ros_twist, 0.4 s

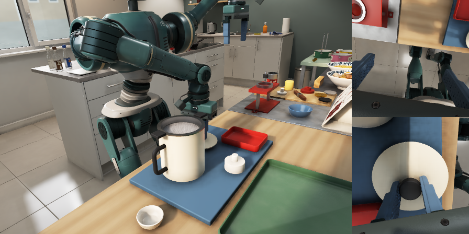R 397 -60 49, -1 -1 -100, -98 -20 1, 31. L 341 239 327, 0 0 -100, 0 -100 0, 110. Base. Camera 857 -612 424, -66 64 -39, 71 70 -6

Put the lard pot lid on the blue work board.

right_twist: {linear: {x: 0.000, y: 0.000, z: -0.006}, angular: {x: 0.00, y: 0.00, z: 0.00}}
right_gripper: {position: 0.045}
left_twist: {linear: {x: 0.000, y: 0.000, z: 0.000}, angular: {x: 0.00, y: 0.00, z: 0.00}}
left_gripper: {position: 0.110}
cmd_vel: {linear: {x: 0.000, y: 0.000}, angular: {z: 0.000}}
